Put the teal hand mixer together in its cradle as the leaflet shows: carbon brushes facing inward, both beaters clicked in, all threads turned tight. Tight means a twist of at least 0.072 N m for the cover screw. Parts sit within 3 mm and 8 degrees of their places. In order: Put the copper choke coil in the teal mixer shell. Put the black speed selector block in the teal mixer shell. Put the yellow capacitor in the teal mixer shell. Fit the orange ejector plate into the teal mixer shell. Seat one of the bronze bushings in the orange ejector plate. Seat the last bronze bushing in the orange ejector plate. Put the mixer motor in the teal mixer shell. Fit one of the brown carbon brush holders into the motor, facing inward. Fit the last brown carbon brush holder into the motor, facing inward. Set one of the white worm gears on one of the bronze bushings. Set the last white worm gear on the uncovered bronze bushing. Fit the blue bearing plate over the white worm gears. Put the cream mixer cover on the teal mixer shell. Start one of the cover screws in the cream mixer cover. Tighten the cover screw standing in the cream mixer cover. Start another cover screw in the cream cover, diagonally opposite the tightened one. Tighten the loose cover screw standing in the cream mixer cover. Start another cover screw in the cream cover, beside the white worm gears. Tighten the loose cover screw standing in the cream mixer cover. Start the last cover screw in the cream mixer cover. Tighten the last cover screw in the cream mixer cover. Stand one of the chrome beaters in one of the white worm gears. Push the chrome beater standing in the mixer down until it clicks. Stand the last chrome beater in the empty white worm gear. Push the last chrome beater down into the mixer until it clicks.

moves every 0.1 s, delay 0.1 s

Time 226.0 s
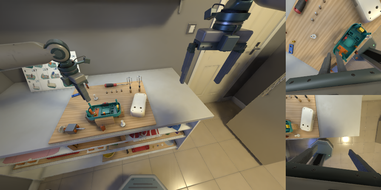C544 R557556327500600500600500499128e633507296 L415600351501600499577499436031e353531292

L455518552501525501500e505511511
L456520552501526501500e507512514
L455522552502526501500e509514517
L456524552502526501500e512514520
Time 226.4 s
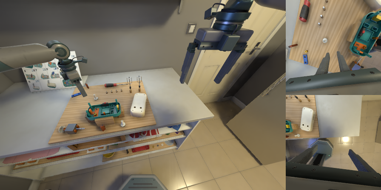C544 R556556327500600500600500499128e633507296 L403606366501600499559499419030e355534295

L456525552502525501500
L457527551501524501500
L459528549501523501500
L464529543502521501500
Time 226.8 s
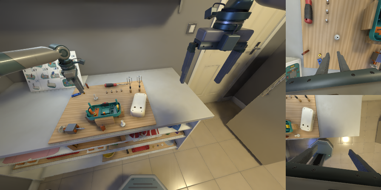C544 R557556327500600500600500499128e633507295 L388615384501600499532498405030e360539302

L469529537502518501500
L477527528502514501500
L483525520501510501500
L490518511
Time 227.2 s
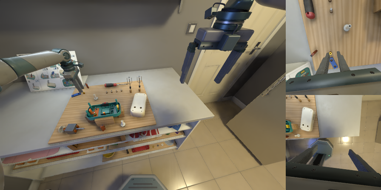C544 R557556327500600500600500499128e633507295 L381623392501600499518499402030e365545309

L496510506501503501500
L499503502
hold
hold
